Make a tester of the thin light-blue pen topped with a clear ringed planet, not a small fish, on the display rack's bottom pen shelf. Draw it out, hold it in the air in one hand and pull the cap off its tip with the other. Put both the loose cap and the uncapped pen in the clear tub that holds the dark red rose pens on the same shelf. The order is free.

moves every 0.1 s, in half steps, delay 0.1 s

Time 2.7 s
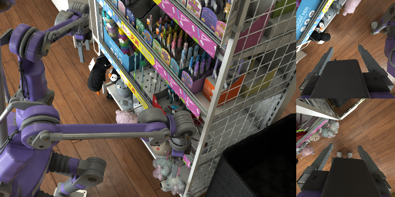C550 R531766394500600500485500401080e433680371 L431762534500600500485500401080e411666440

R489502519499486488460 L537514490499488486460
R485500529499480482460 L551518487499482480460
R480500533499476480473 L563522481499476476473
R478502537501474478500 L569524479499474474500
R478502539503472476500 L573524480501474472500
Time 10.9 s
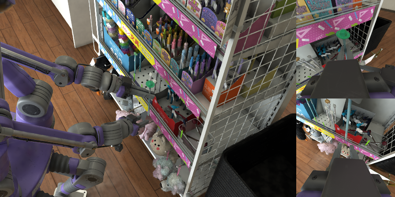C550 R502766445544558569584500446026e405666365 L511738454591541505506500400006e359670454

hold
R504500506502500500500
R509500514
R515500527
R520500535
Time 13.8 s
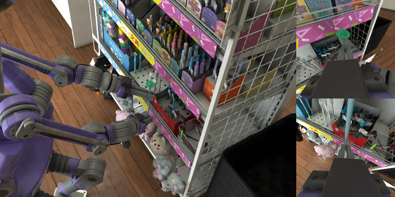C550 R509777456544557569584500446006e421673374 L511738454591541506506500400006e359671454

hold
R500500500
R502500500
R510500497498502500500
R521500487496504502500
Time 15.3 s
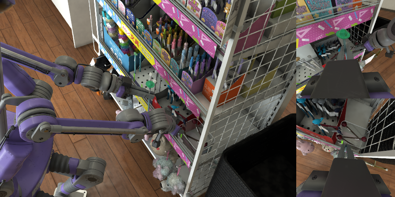C550 R542775439543581540573495432006e429678376 L511738453591541506506500400006e359671454

R514498495
hold
R500500500
hold
R500500502
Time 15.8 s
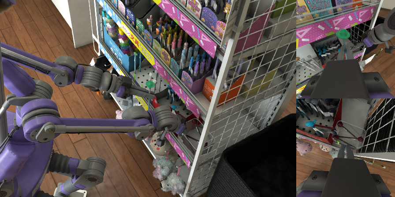C550 R544774438542583537572494430006e432680377 L511738454591541506506500400006e359671454

R508506506
R517514511
R531526520
R541536528
R544542532
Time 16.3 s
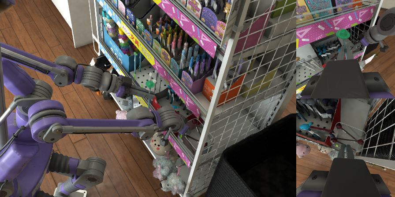C550 R549778441542583537572494430006e435683379 L511738453591541506506500400006e359671454

R545544530
R537544526
R527546523498500500500
R517542519
R511538515500500500500
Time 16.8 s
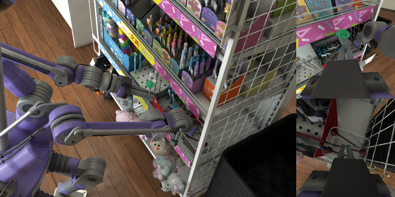C550 R558789448542583537572494431006e446696385 L511738454591541506506500400006e359671454

R508526508
R504516504500500500510
R500508500500500500508
R500502500
hold
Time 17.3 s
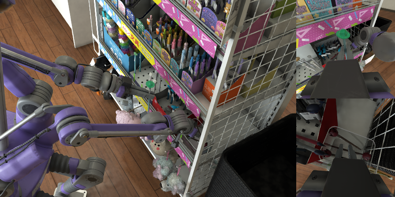C550 R560795450542583537572494431016e449700387 L511738454591541506506500400006e359671454

hold
hold
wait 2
R498494498
R496486496
R493472490
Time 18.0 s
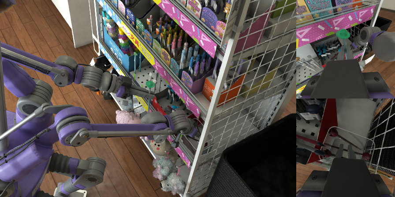C550 R560795450542583537572494431014e449700387 L511738454591541506506500400006e359671454

R485460483
R473450475
R462446468 L500500500
R450446459 L508506496498498500500
R440450451500502500500 L521512489494496498500
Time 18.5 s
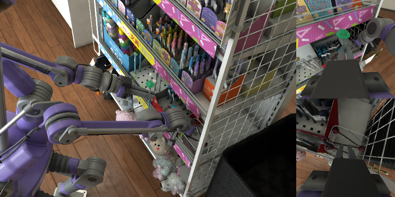C550 R554784444542583537572494431014e442690383 L511738453591541506506500400006e359670454

R437462443502506500500 L541524480490494496500
R439472433504512500516 L557534473484490495500
R446486423506518500500 L572540466480488495500
R450496417508522498500 L576542462480486493500
R454500418508522498500 L572542464480486493500
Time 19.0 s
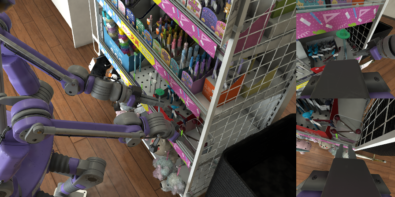C550 R538775428546582535566496425022e425675373 L523745448592538508513488401006e382664456

R460502426508522498500 L564538467482490495500
R471502446506516500500 L547528476486492495500
R484500467502510500500 L529516485492494498500
R493500486 L512506493
L504502498
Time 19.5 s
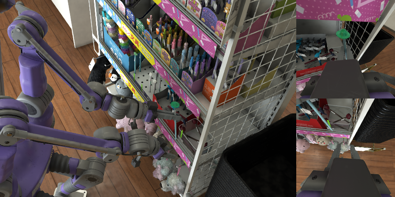C550 R529775412552579532552500415030e414670367 L537754440593534511521475406006e408664453

R500500498500500500500
hold
R500500500
L500500502
L508502506498500498500
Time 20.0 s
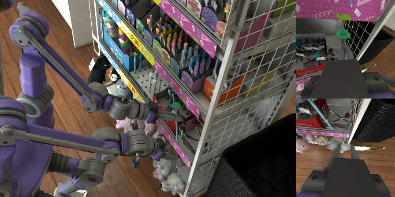C550 R528775411553579532552500414030e414669367 L538754440593535511521474406006e409664453

L519504513496500498500
L537508524494498498500
L551510531494496498500
L558514533494496498500
L558518533
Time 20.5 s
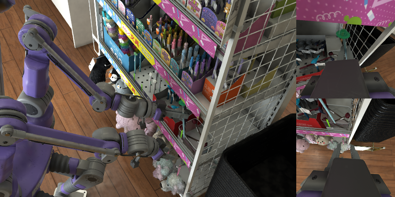C550 R528775411553579532552500414030e414669367 L547756445594533512522470407006e416666451

L557524529500500502500
L553530523504502504500
L549532518508504506500
L545534512510504506500
L540538502509504510500
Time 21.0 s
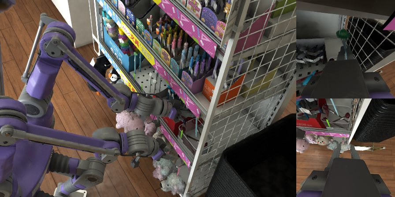C550 R529775411553579532552500414030e414669367 L561763451593536511522473406006e430671450

L532542492511506513500
L527544483513506515500
L523546481513506517500
L521544481511506517500
L519542483509506516500
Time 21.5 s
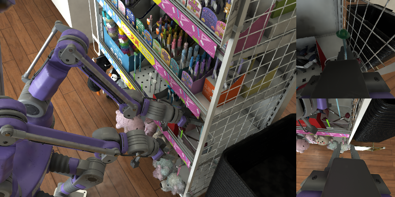C550 R529775411553579532552500414030e414669367 L569775448588545511519487403006e441677448

L517538485507506516500
L515534487505506514500
L512526491503504510500
L508516494502502506516
L502508498
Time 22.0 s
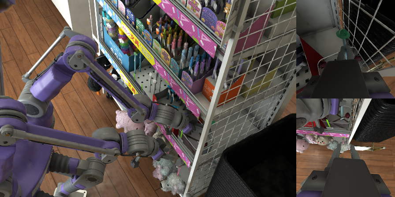C550 R529775411553579532552500414030e414669367 L573783445583555510516494401006e447682447

L500502500500500502500
hold
hold
hold
hold
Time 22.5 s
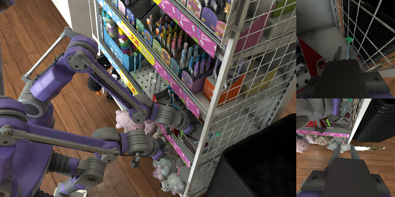C550 R528775411553579532552500414030e414669367 L574784445582556510516495401022e448682447

hold
L496496500
L490490500
L480480497
L470472495
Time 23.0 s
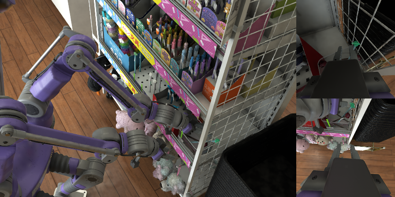C550 R529775411553579532552500414030e414669367 L572783445582556510516495401022e447681447

L460464494
L452460494
L442462491502500498500
L432466491502502496518
L424474488504502496500
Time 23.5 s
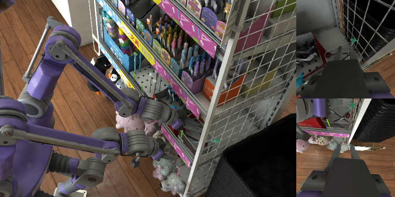C550 R529775411553579532552500414030e414669367 L559773443583555510516495401022e435673448

L420482490504502494500
L422488488506504494500
L430492491506504494500
L450496494504502496500
L468498494
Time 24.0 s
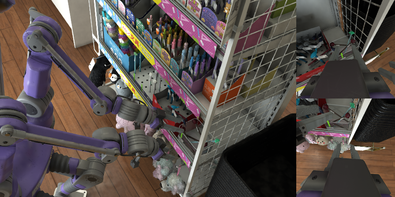C550 R528775411553579532552500414030e414669367 L539769441586551510513499401040e419667450

L486498497
hold
L500500500
hold
hold
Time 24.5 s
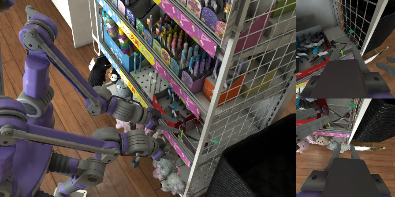C550 R528775411553579532552500414030e414669367 L537769440586550511513499401040e416666451

hold
hold
hold
hold
hold
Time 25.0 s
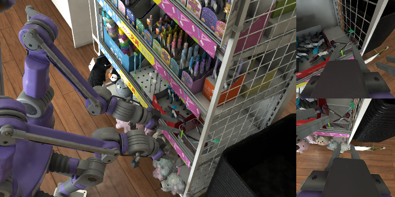C550 R528775411553579532552500414030e414669367 L537769440586550511513499401040e416666451

done
